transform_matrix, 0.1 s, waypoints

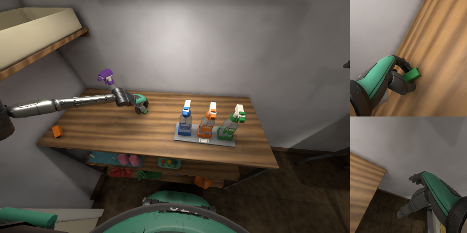R 490 -498 351, 0 0 -100, 99 -17 0, 96, tips 15 -12 123, 21 106 124, 4 106 125, -13 107 122, -28 104 102. L 577 267 19, 8 19 -98, -93 37 0, 42, tips 15 -19 125, 23 -75 125, 6 -76 125, -10 -40 66, -21 -39 60. Base. Camera 127 9 545, 62 8 -78, 11 -99 -1
right matrix: 0.172 0.985 -0.002 0.490 0.985 -0.172 0.001 -0.498 0.000 -0.002 -1.000 0.351; gripper: 0.096; thumb: 0.015 -0.012 0.123; index: 0.021 0.106 0.124; middle: 0.004 0.106 0.125; ring: -0.013 0.107 0.122; little: -0.028 0.104 0.102
left matrix: -0.365 -0.928 0.078 0.577 -0.909 0.373 0.186 0.267 -0.201 -0.003 -0.980 0.019; gripper: 0.042; thumb: 0.015 -0.019 0.125; index: 0.023 -0.075 0.125; middle: 0.006 -0.076 0.125; ring: -0.010 -0.040 0.066; little: -0.021 -0.039 0.060
base: 0.000 0.000 0.000

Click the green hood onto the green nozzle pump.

right matrix: 0.173 0.985 0.000 0.490 0.985 -0.173 0.000 -0.498 0.000 0.000 -1.000 0.350
left matrix: -0.365 -0.928 0.079 0.577 -0.909 0.373 0.186 0.268 -0.202 -0.004 -0.979 0.019; gripper: 0.031; thumb: 0.015 -0.025 0.125; index: 0.023 -0.070 0.125; middle: 0.006 -0.072 0.125
